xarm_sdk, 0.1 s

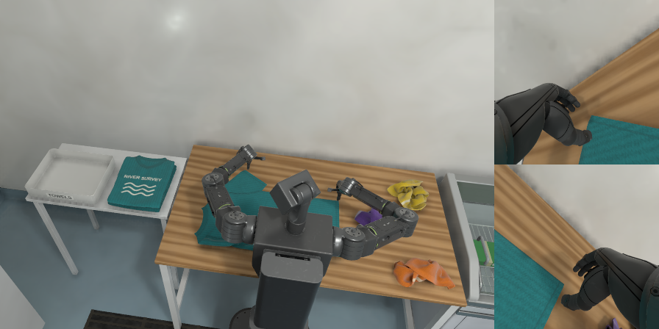R 567 -251 101, 2 0 -100, 100 -1 2, 44, tips 13 11 104, 18 68 105, 3 68 105, -10 68 102, -23 70 92. L 703 223 99, 2 1 -100, -98 -22 -2, 44, tips 13 -11 104, 18 -68 105, 3 -68 105, -11 -69 102, -23 -70 92. Base. Camera -793 68 1651, 69 7 -72, 14 -99 3
right.set_servo_cartesian([566.8, -250.7, 101.5, 178.7, -0.1, 89.4])
right.set_gripper_position(462)
right.move_thumb(12.8, 11.2, 104.1)
right.move_index(17.6, 67.6, 105.2)
right.move_middle(3.4, 67.6, 105.2)
right.move_ring(-10.5, 68.1, 102.5)
right.move_little(-23.2, 69.9, 92.1)
left.set_servo_cartesian([702.7, 222.5, 99.5, -178.8, 0.1, -77.6])
left.set_gripper_position(466)
left.move_thumb(12.8, -11.0, 104.3)
left.move_index(17.6, -67.7, 105.4)
left.move_middle(3.3, -67.9, 105.0)
left.move_ring(-10.7, -68.6, 102.2)
left.move_little(-23.4, -69.7, 92.0)
base.move(0.0, 0.0, 0.0)

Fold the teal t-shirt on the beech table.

right.set_servo_cartesian([566.5, -250.8, 77.5, 178.6, -0.1, 89.4])
right.set_gripper_position(461)
right.move_thumb(12.9, 10.9, 104.1)
right.move_index(17.6, 68.3, 105.1)
right.move_middle(3.5, 67.1, 105.2)
right.move_ring(-10.5, 67.9, 102.5)
right.move_little(-23.3, 69.9, 91.9)
left.set_servo_cartesian([702.0, 222.2, 75.3, -178.8, 0.1, -77.6])
left.set_gripper_position(469)
left.move_thumb(13.1, -10.5, 104.1)
left.move_index(17.6, -67.9, 105.4)
left.move_middle(3.3, -68.5, 105.0)
left.move_ring(-10.8, -68.4, 102.2)
left.move_little(-23.4, -69.5, 92.0)
base.move(-0.1, -0.1, 0.0)
